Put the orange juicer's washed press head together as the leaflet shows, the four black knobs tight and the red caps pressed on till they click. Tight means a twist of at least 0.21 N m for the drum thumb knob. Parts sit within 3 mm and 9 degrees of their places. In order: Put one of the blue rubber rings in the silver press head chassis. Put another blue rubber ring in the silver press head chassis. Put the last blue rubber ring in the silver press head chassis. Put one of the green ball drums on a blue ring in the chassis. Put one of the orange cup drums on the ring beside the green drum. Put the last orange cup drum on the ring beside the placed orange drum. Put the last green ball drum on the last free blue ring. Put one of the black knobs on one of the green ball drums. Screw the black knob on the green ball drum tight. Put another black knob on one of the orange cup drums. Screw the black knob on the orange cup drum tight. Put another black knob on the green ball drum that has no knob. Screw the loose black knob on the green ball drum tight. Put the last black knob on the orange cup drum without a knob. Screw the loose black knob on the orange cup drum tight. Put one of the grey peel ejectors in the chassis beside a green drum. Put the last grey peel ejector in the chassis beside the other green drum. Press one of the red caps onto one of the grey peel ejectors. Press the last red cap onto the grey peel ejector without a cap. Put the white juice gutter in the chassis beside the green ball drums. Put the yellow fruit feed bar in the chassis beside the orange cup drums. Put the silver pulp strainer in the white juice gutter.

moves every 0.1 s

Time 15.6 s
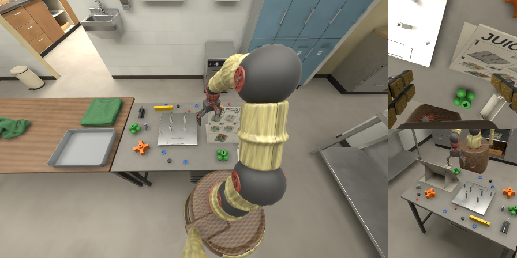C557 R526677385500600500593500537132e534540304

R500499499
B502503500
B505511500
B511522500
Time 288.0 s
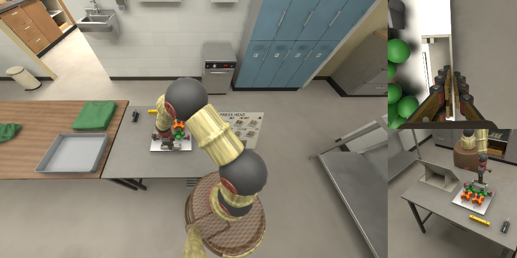C557 R458718353500600500503500400003e496560311

hold
R502498499500501500500
hold
hold
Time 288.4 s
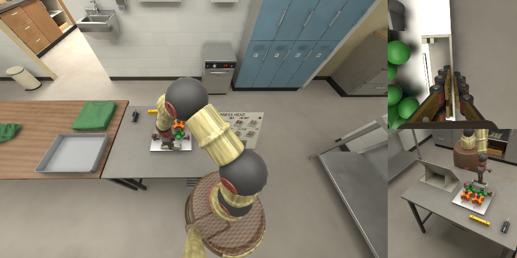C557 R458718353500600500502500400003e496560311

R498500503503500501500
R496501505505500502500
R495502506506500502500
R495502505506500502500
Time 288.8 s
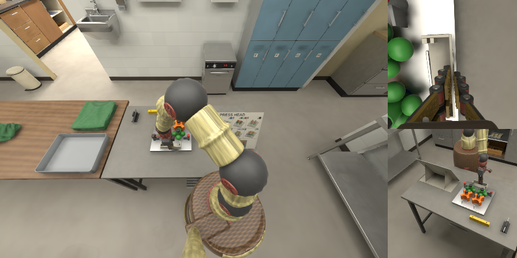C557 R457719355499600504502504400003e496561310

R497503503
R500504500
R503503498
R504501498
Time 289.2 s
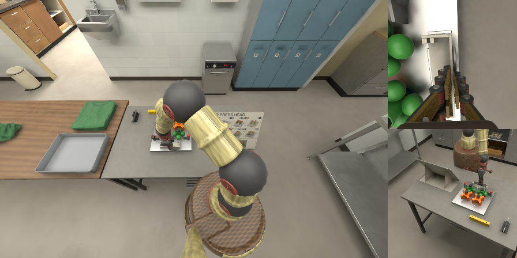C557 R456721356498600508502508400003e495562311

R503499498499500500500
R502500499498500500500
R501501500496500499500
R501502501495500498500
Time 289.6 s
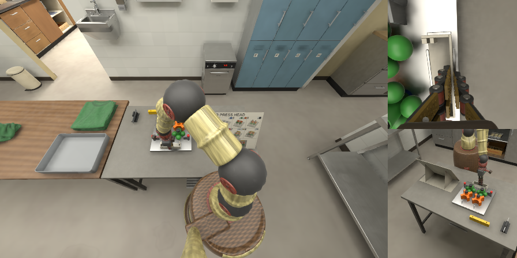C557 R456722356498600506502506400003e495562312

R501502501495500498500
R500501501496500499500
hold
R501500500
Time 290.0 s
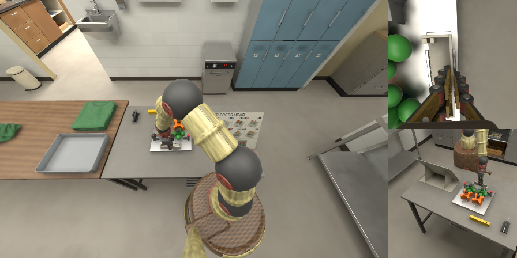C557 R456722356500600500502500400003e493564314

hold
hold
R501500500500500500514
R501500500500500500511
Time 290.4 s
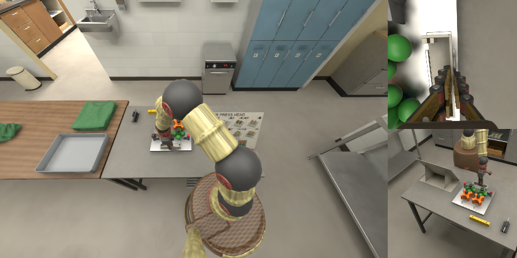C557 R456722356500600500502500400003e493564315

hold
hold
hold
hold
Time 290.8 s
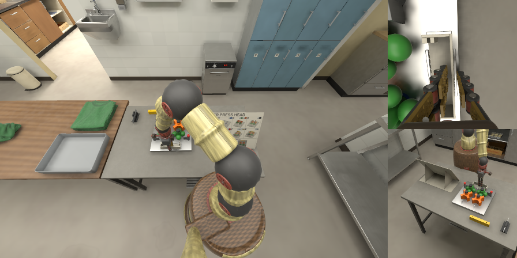C557 R456723356500600500502500400017e493565315

hold
hold
R501492499
R501485499
R501476500
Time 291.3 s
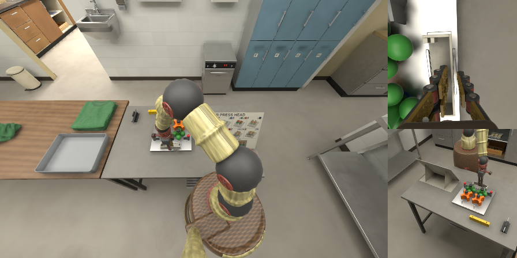C557 R456720356500600500502500400017e494563313

R501472500
R501474500
R501482499
R501491499
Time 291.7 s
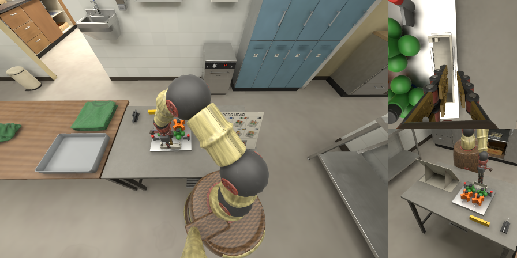C557 R456711356500600500502500400017e498557310

hold
hold
hold
B501505500
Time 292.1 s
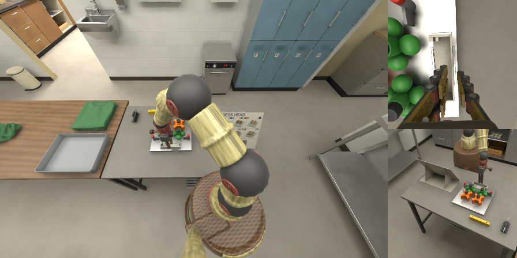C557 R456711356500600500502500400017e498557309

B504514500
B507525500
B509535500
B512544500
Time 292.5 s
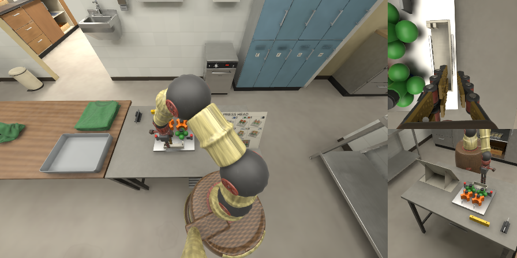C557 R455711356500600500502500400017e496558309

B514552501
B516559501
R501498499 B518565501
B519568500
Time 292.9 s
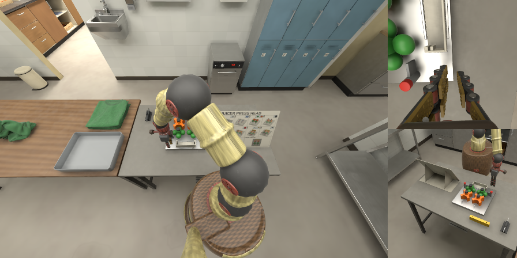C557 R455711356500600500502500400017e497557309

B519570500
B519571501
B519570501
B518566501
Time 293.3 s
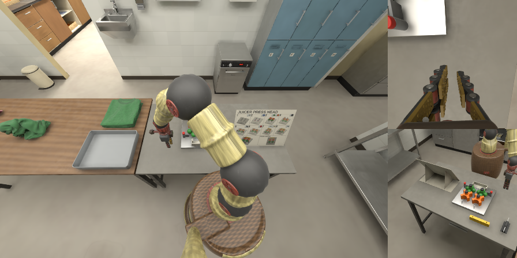C557 R456711356500600500502500400017e494557309

B516561500
B515555500
B513547500
B510538501
